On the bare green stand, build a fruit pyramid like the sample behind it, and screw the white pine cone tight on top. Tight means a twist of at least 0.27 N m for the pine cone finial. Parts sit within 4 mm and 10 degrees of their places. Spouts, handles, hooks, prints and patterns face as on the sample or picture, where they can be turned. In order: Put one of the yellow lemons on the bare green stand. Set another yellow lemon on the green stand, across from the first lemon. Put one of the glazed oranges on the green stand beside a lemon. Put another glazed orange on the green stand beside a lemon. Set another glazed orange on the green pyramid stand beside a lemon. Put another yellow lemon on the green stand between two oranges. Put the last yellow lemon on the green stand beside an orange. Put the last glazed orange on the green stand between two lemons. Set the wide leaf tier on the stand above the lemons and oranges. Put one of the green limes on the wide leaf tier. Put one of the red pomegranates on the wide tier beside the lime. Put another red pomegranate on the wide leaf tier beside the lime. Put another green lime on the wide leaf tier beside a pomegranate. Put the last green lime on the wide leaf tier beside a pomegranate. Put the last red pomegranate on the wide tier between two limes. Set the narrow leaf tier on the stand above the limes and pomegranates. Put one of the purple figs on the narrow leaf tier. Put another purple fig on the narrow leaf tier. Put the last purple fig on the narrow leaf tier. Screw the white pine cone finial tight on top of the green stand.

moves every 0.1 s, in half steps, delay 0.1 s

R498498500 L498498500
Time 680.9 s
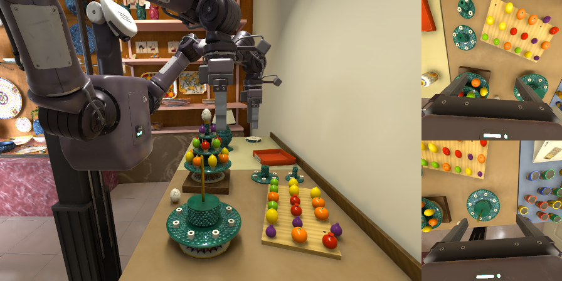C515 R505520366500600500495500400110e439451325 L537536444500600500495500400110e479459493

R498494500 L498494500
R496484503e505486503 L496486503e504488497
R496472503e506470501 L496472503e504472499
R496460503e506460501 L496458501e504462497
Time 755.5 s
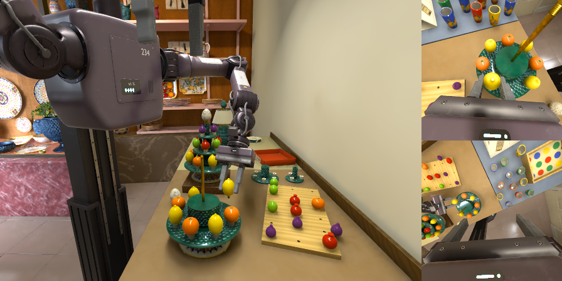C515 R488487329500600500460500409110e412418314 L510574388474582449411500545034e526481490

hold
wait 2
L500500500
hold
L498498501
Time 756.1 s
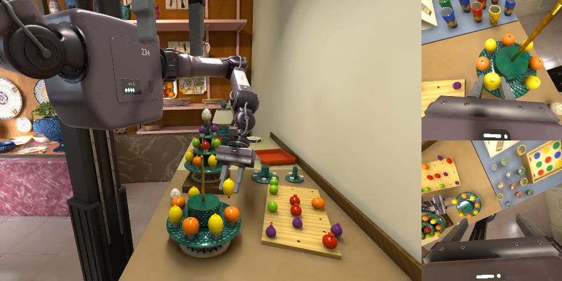C515 R488487329500600500460500409110e412418314 L510574388475582448411500545034e526481490

hold
hold
L498514501
L498528501
L498532501
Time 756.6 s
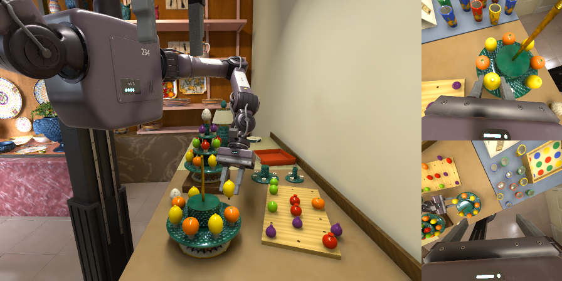C515 R488487329500600500460500409110e412418314 L510576388474582449411500545034e526482490

L497530499
L498524501
L497518502
L498516501
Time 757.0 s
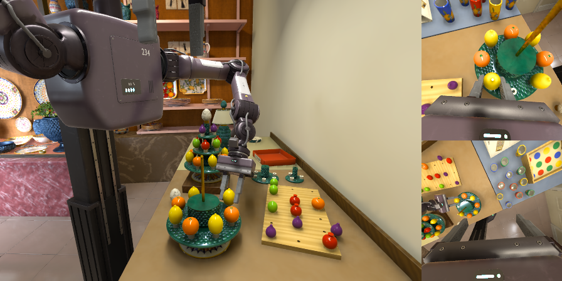C515 R488487329500600500460500409110e412418314 L511582388474582448411500545034e526485488

L498516501
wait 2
L498500501
hold
L498500501500502500511
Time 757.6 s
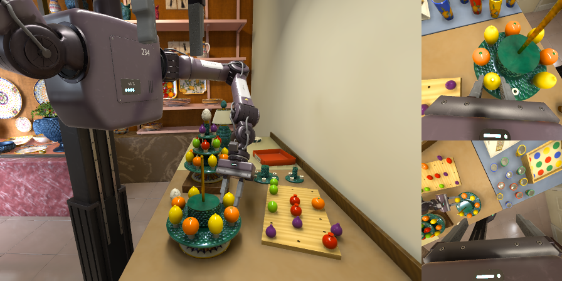C515 R488487329500600500460500409110e412418314 L510585388474582448411500545034e527487488

hold
hold
hold
hold
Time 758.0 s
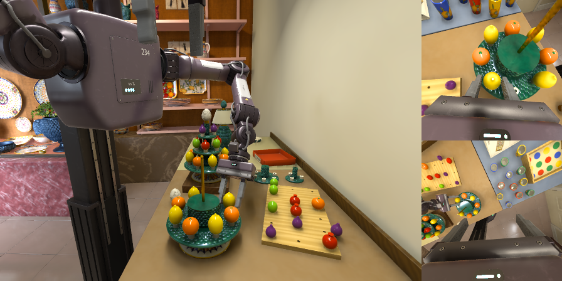C515 R488487329500600500460500409110e412418314 L510585388474582449411500545045e527487487

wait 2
L497474499
L501450502502498499500
L523444514505488497500e494464520
L549450526508478498500
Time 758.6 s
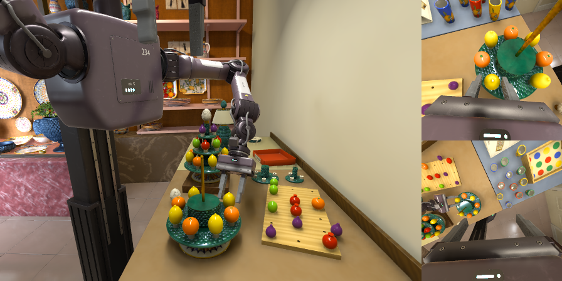C515 R488487329500600500460500409110e412418314 L511580388474582449411500545045e526484489

L574468537512472497500
L592488540514468496500
L605500537514466496500
L606508536514466496514
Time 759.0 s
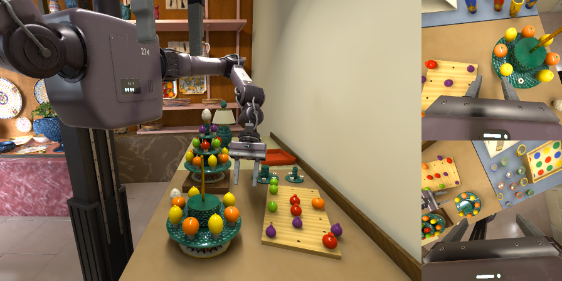C515 R488487329500600500460500409110e412418314 L526573395487587452403500526045e523479495

L605510529515466498500e511490479
L605512525513466499500
L603516523513466499500
L601520523514466501500
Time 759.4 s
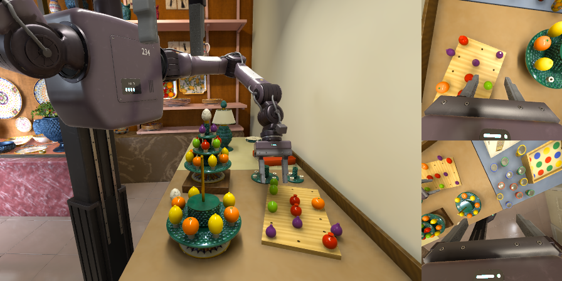C515 R488487329500600500460500409110e412418314 L551575402500591460400500500059e525477492

L600520521515466502500
L599524519515466502500e525508433
L595530521515466502500e522514425
L589530523514468503500e518522423
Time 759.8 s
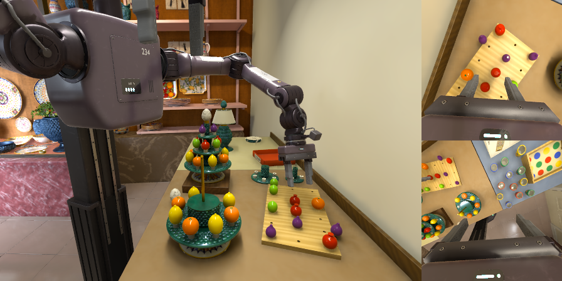C515 R488487329500600500460500409110e412418314 L573580407507596471404499474059e529479481

L569526524511474503500
L545520519507482500500
L520510514
L503500505500498500500
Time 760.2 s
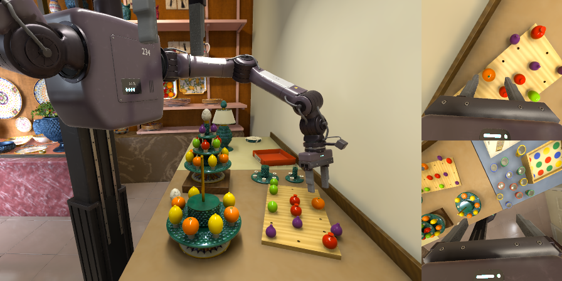C515 R488487329500600500460500409110e412418314 L589587411509598481411500455059e532483469

hold
hold
L498516501
L498536501502500499500
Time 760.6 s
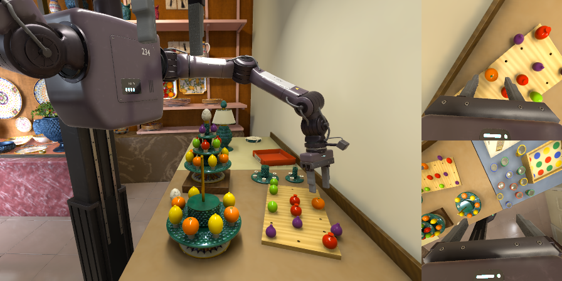C515 R488487329500600500460500409110e412418314 L590587412509598481411499454059e532484468

L497552502
L497560499
L498552501
L496534500
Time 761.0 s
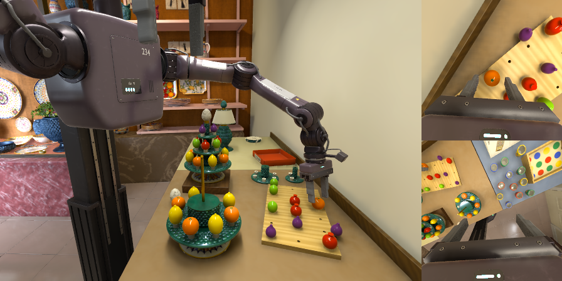C515 R488487329500600500460500409110e412418314 L590596412509598482411500454059e531491464

L497514502
hold
hold
L497498499500500500460
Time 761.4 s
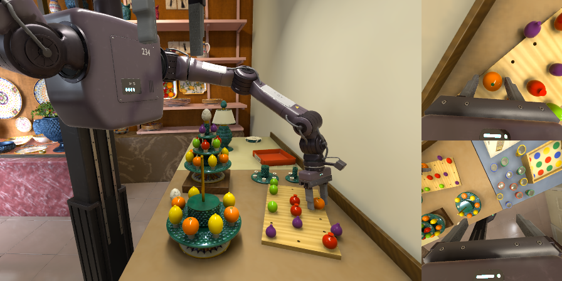C515 R488487329500600500460500409110e412418314 L590603412509598482411500454059e531494462

L498498501500500500460
L497498502500500500460
hold
L496498500499500498460
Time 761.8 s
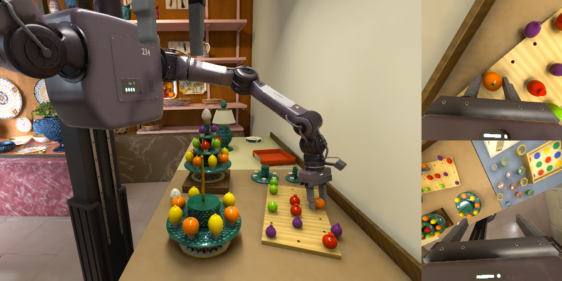C515 R488487329500600500460500409110e412418314 L590603412509598482411500454047e531494462

L497498499499500498490
L498498501500500500490
L498498501500500500490
hold
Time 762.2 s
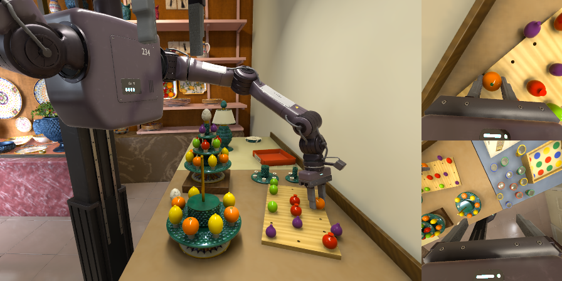C515 R488487329500600500460500409110e412418314 L590603412510598482411500454038e531494463

hold
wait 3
L496474500
L493452500500502500500
L470440497500510500500e505458527
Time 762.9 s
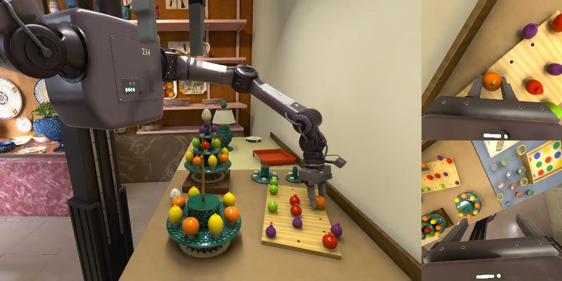C515 R488487329500600500460500409110e412418314 L590599412510598481411500455038e531493464

L439442493500520500500e501448539
L417448490500524500500
L407456489501526502500
L401462488501528502500
